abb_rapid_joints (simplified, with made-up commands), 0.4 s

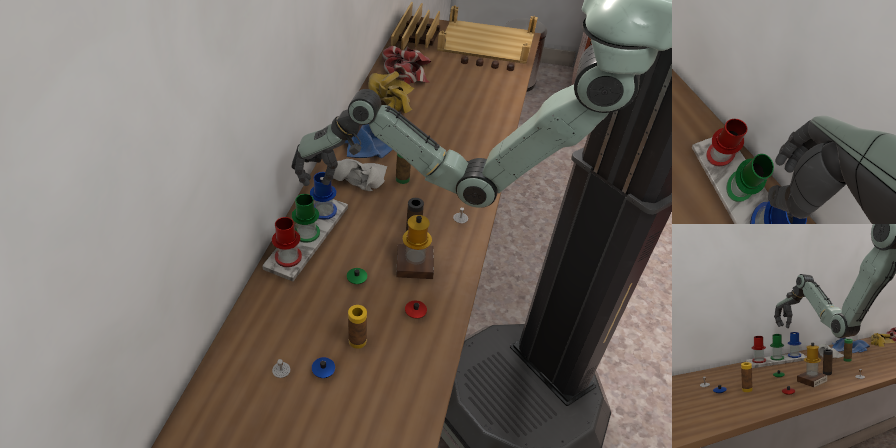R joints 53 26 98 9 -86 -12, 505 -480 1062, 2 -2 -100, 78 -62 3, 32, tips 20 30 149, 30 81 150, 8 80 149, -13 48 79. Torso joints 765. Base. Camera 1110 680 2180, -35 -62 -70, -85 52 -3
MoveAbsJ [53.0,26.1,97.6,8.7,-86.0,-12.1], v10, fine, tool0;
g_MoveTo 31.7;
Set_thumb [19.6,29.9,148.6];
Set_index [30.3,80.8,150.0];
Set_middle [8.4,80.5,149.5];
Set_ring [-13.3,48.3,78.7];
Set_torso [764.6];
Set_base [0.0,0.0,0.0];

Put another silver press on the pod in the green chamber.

MoveAbsJ [41.3,24.3,97.8,4.2,-84.1,-6.1], v300, fine, tool0;
g_MoveTo 30.0;
Set_thumb [19.6,31.7,148.4];
Set_index [30.4,80.2,150.1];
Set_middle [8.3,81.0,149.4];
Set_ring [-13.3,48.2,79.3];
